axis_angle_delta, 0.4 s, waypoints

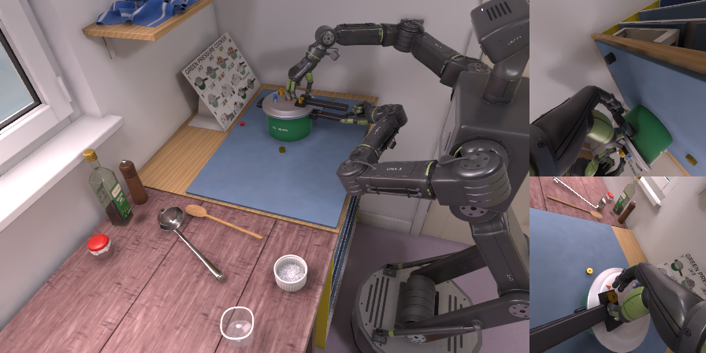R 591 -249 194, 0 -1 -100, 74 67 -1, 30, tips 15 24 125, 23 69 125, 6 69 125, -10 40 66, -22 40 59. L 419 -254 114, 95 1 -30, 7 96 26, 24, tips 15 -27 124, 24 -64 126, 7 -67 125, -10 -43 56, -22 -42 51. Base. Camera 230 899 877, 32 -67 -67, -93 -37 -7

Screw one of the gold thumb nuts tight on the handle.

right position: 0.0 0.0 -0.6; rotation: 0.01 -0.01 1.00 33.2; gripper: 3.1; thumb: -0.1 0.0 0.0; index: 0.0 -0.1 0.0; middle: 0.0 0.0 0.0; ring: 0.0 0.0 0.0; little: 0.0 0.0 0.0
left position: -0.1 0.1 0.1; rotation: 0.09 -0.27 0.96 0.1; gripper: 0.8; thumb: -0.2 -0.8 -0.2; index: -0.1 0.2 0.0; middle: 0.0 0.8 -0.3; ring: 0.0 0.0 0.0; little: 0.0 0.0 0.0
base: 0.0 0.0 0.0
